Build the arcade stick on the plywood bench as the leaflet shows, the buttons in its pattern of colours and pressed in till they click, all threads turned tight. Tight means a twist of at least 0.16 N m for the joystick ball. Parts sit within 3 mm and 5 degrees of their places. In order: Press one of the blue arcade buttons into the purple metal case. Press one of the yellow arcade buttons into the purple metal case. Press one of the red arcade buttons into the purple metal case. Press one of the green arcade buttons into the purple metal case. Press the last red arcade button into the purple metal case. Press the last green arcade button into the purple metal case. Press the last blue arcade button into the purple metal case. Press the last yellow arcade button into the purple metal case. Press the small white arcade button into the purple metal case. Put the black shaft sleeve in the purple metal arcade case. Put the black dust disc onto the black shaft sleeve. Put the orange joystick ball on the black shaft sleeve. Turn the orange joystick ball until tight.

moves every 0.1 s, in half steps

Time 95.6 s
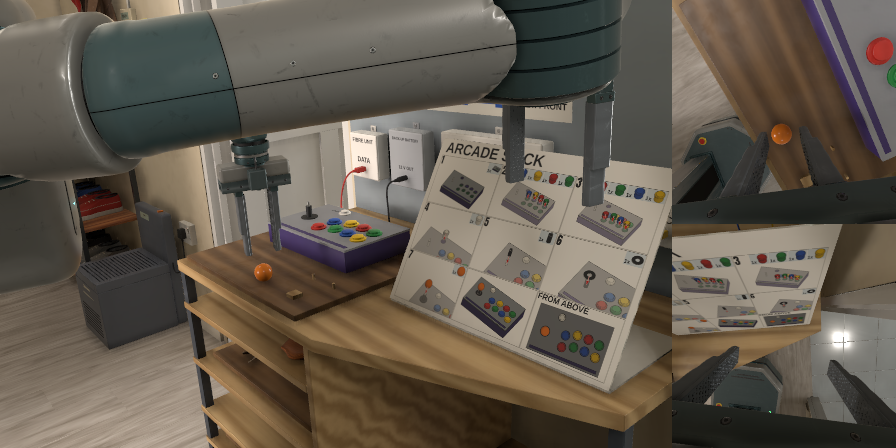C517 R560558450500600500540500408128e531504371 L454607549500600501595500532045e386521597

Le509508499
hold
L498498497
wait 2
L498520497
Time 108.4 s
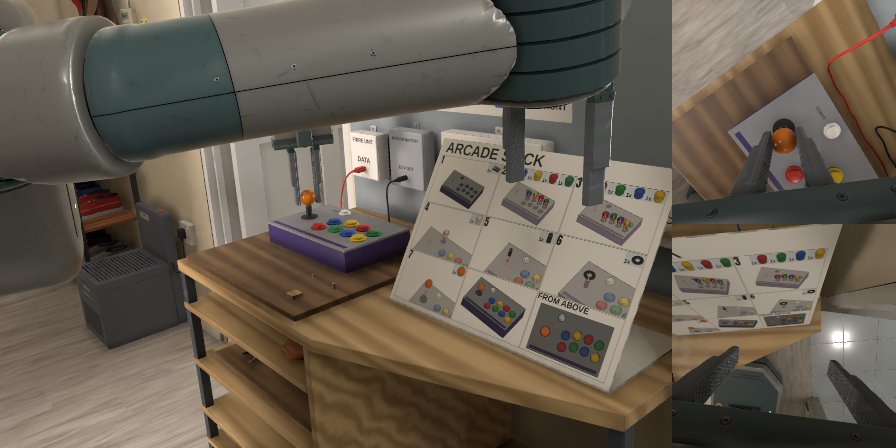C517 R560558450500600499540500408128e531504371 L475599604500600500600500509033e391518597

L498496497500644500500
L498496497500644500500
L498496497500644500500e509496499
L498496497500646500500
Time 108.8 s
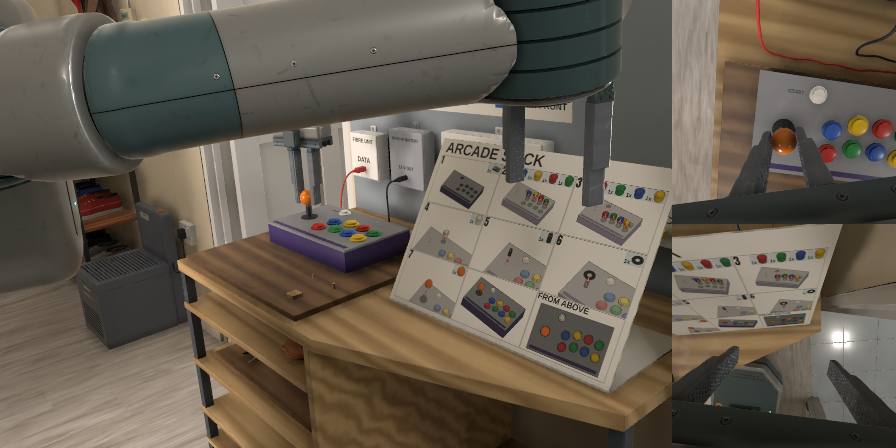C517 R560558450500600499540500408128e531504371 L475599604500600500573500432033e391517597

L498496497500646500500
L498496497500644500500
L498496497500644500500e511500498
L496496498500644500500
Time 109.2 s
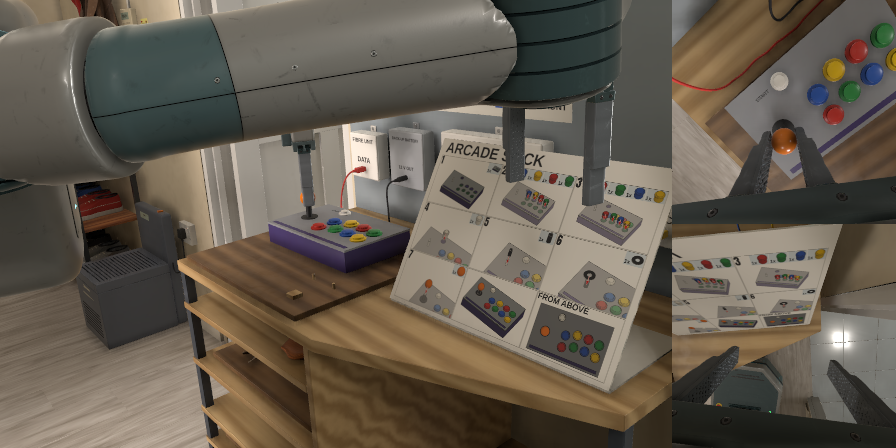C517 R560558450500600500540500408128e531504371 L475599604500600500499500400033e391517597

L496496498500644500500
L496496498500644500500
L496496498500644500500e509496499
L497496499500646500500
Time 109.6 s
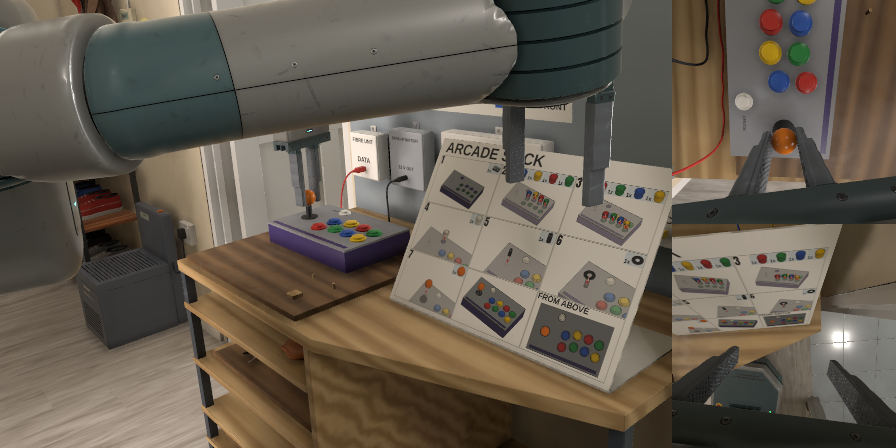C517 R560558450500600500540500408128e531504371 L475599603500600500425500434033e391517597

L497496499500646500500
L497496499502644499500
L497496499502644499500
L497496499502644499500e509496499
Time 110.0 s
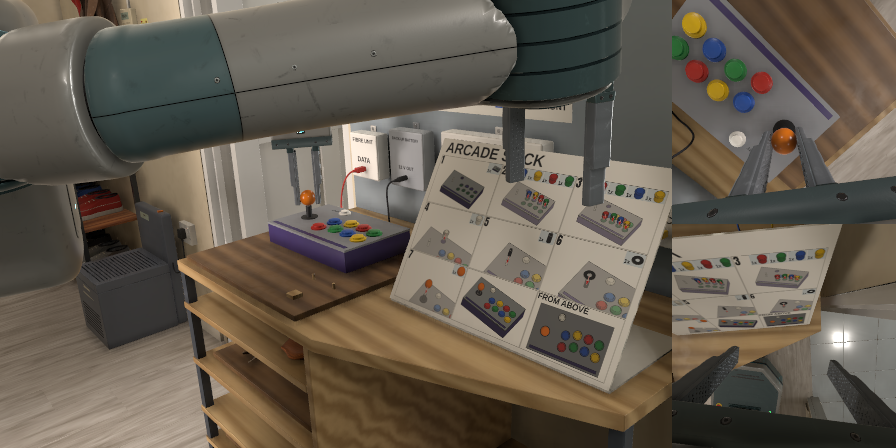C517 R560558450500600500540500408128e531504371 L475599603500600500401500512033e391517597

L497496499502644499500
L499496498500644500500
L499496498500644500500
L499496498500646500500
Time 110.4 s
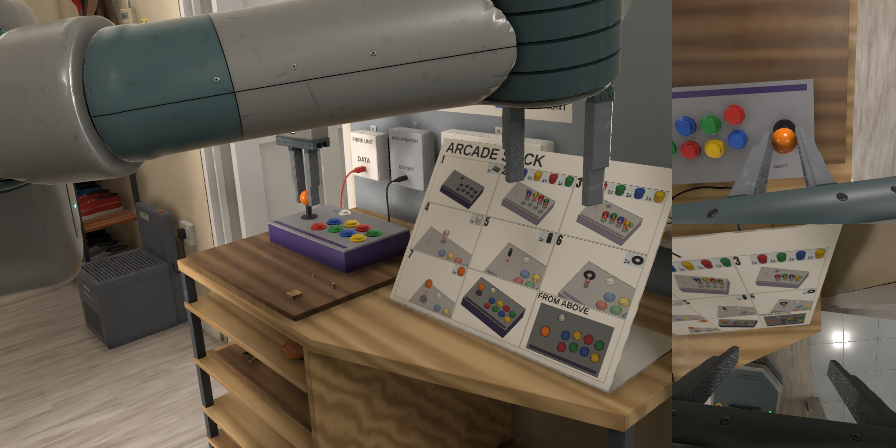C517 R560558450500600500540500408128e531504371 L475599603500600500442500581033e391517597

L499496498500620500500e506498499
L499494498500576500500
hold
hold
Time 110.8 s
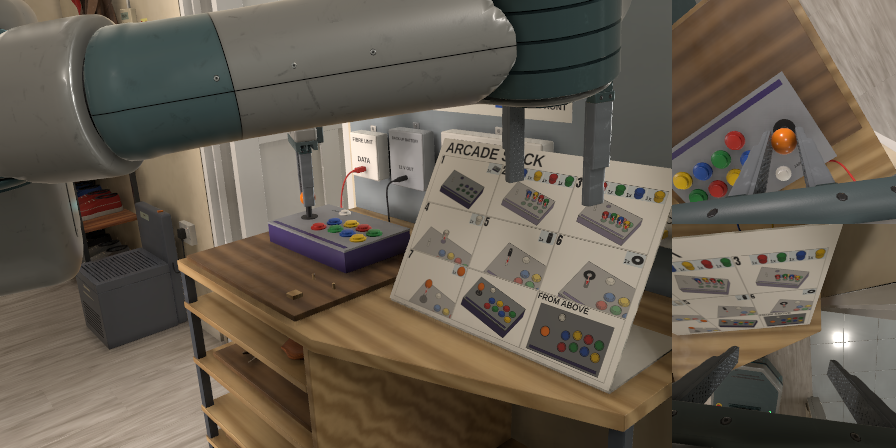C517 R560558450500600500540500408128e531504371 L475599604500600500482500598033e391517597

hold
hold
L499494498500500500510
L499494498500500500509
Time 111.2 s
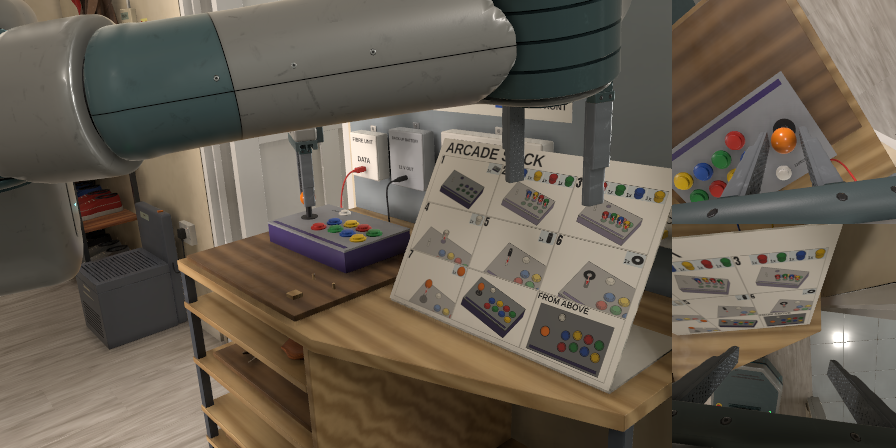C517 R560558450500600500540500408128e531504371 L475599604500600500482500598043e391516597

hold
hold
L499500498500492500500
L499498498500456500500
L498498497500416500500
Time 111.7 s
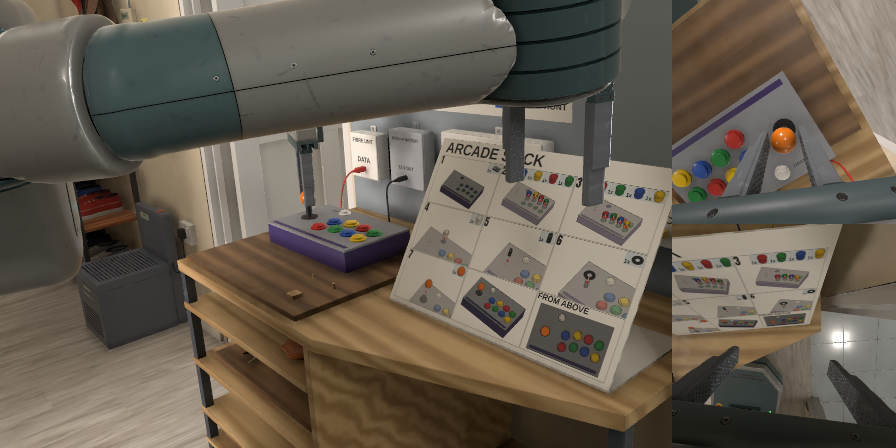C517 R560558450500600500540500408128e531504371 L475599604500600500475500597042e391517597

L498498497500384500500
L498498497502370499500e509500499
L501496497502366499500
L501496497502366499500
